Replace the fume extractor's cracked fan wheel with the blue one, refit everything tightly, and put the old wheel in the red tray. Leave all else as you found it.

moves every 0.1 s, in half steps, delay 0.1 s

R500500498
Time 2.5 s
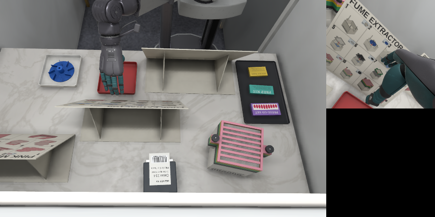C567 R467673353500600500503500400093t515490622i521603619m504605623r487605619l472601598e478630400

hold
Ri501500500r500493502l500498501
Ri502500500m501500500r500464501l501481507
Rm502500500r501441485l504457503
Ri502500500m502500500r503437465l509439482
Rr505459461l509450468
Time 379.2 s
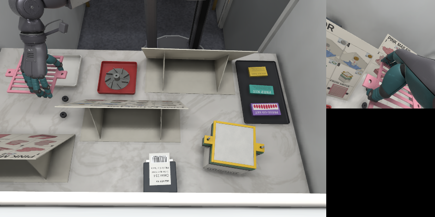C567 R418657342507600499481501402085t520502622i521602620m503602621r487605617l472601599e433611389

R599458473502506502500
R601470469502504502500
R603478465
R603484463500502500500
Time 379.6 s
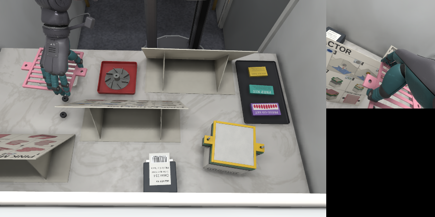C567 R438647337505600500475501403085t520502622i521602620m503602621r487605617l472601599e453603385

R603488461
R605492461500500500500
R603492461
R601492461
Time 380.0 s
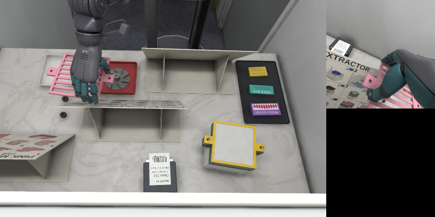C567 R461645329505600500474501403085t520502622i521602620m503602621r487605617l472601599e473600379

R603492461
R605492461500500502500
R603492461
R603492461
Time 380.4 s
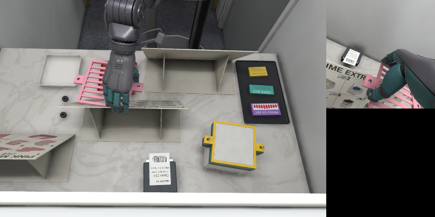C567 R484643321504600500474501403085t520502622i521602620m503602621r487605617l472601599e493599372

R603494461
R603494461
R601492463
R601492463
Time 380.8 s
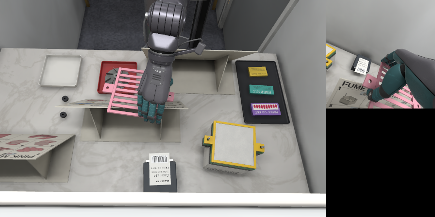C567 R507642313504600500474501403085t520502622i521602620m503602621r487605617l472601599e512598365

R601492461502500502500
R603494461
R603496461
R601502463
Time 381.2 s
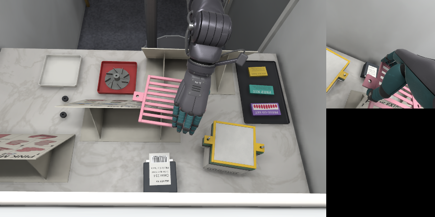C567 R529640305502600501474502404085t520502622i521602620m503602621r487605617l472601599e531596357

R601510463
R601518463
R597528465500500502500
R593542467
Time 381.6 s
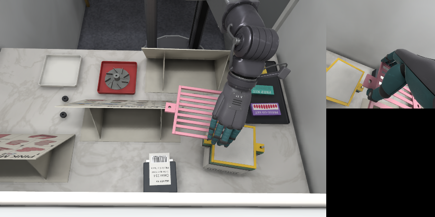C567 R552642297502600501474502404085t520502622i521602620m503602621r487605617l472601599e551597349

R587554471500500502500
R577568475500500502500
R571576478500500502500
R565582480502500502500
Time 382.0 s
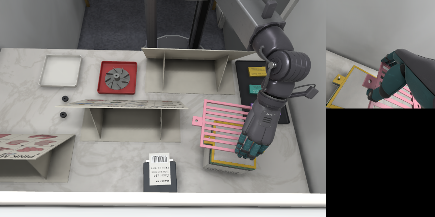C567 R571654291500600502473502404085t520502622i521602620m503602621r487605617l472601599e569607342

R559582484502500502500
R544574487500500502500
R526560493
R510534496
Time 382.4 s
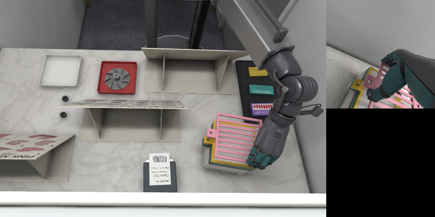C567 R584672287498600503473502404085t520502622i521602620m503602621r487605617l472601599e581622338

hold
hold
hold
hold
hold
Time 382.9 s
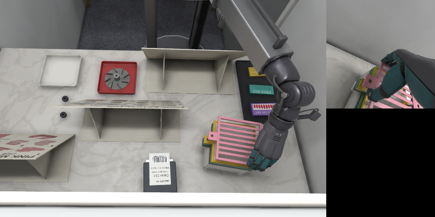C567 R585676287498600502473502404085t520502622i521602620m503602621r487605617l472601599e582626338

R496498500
R494498500
hold
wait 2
R496508500502502504500
